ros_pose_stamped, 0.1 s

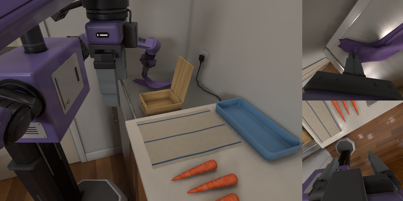R 345 -247 1284, 0 0 -100, 0 -100 0, 94. L 366 554 942, -27 20 -94, 75 -57 -33, 4. Base. Camera 414 -557 1455, 0 83 -56, 100 0 0
right_pose: {position: {x: 0.3447, y: -0.2474, z: 1.2840}, orientation: {x: -1.000, y: 0.000, z: 0.000, w: 0.000}}
right_gripper: {position: 0.0940}
left_pose: {position: {x: 0.3655, y: 0.5545, z: 0.9415}, orientation: {x: -0.883, y: -0.437, z: 0.078, w: 0.150}}
left_gripper: {position: 0.0040}
base: {forward: 0.0000, left: 0.0000, turn_left: 0.000}

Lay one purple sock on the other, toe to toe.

left_pose: {position: {x: 0.3429, y: 0.5755, z: 0.9189}, orientation: {x: -0.874, y: -0.433, z: 0.098, w: 0.198}}
left_gripper: {position: 0.0053}
